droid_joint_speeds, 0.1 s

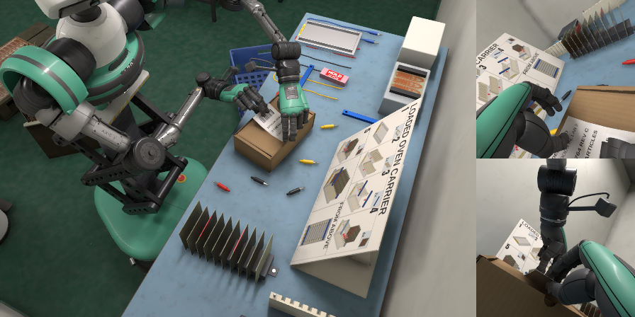R joints 52 -3 -90 87 -58 -106 86, 488 105 92, 87 -26 -42, 40 -12 91, 0, tips 15 39 125, 25 51 125, 7 51 125, -10 43 56, -22 42 51. L joints 81 46 -76 93 95 -42 -21, 578 60 91, 13 -22 -97, -49 83 -26, 35, tips 15 -22 124, 24 -73 126, 7 -73 125, -10 -41 66, -21 -40 60. Torso joints 237. Base. Camera 758 -618 961, -25 51 -82, 91 41 -3

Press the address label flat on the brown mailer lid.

[0.01, 0.01, 0.02, 0.02, 0.01, 0.01, -0.02, 1.00, 0.001, -0.011, 0.002, 0.000, 0.000, 0.000, 0.000, 0.000, 0.000, 0.000, 0.000, 0.000, 0.000, 0.000, 0.000, -0.03, -0.01, -0.01, -0.01, -0.01, 0.02, -0.01, 0.59, 0.000, 0.012, 0.001, 0.000, 0.000, 0.000, 0.000, 0.000, 0.000, 0.000, 0.000, 0.000, 0.000, 0.000, 0.000, -0.001, 0.000, 0.000, 0.00]
